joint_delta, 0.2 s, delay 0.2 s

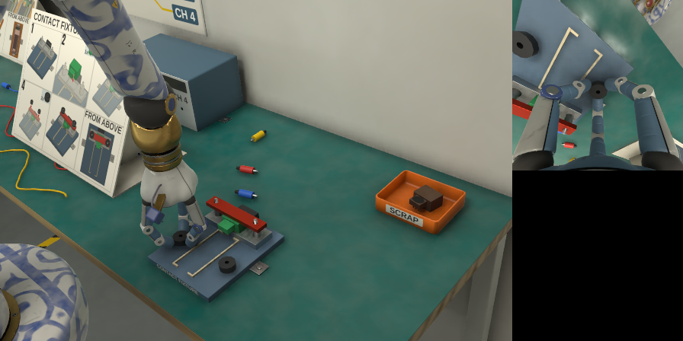R joints 8 33 13 127 -19 22 -77, 420 21 29, -1 0 -100, -13 99 0, 24, tips 0 -20 146, 18 10 146, -17 10 146. Torso joints 527. Base. Camera 8 -615 651, 57 60 -57, 67 -73 -11

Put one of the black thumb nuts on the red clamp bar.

R505491506501503508497484t500508497i489494496m510494496 B500500500
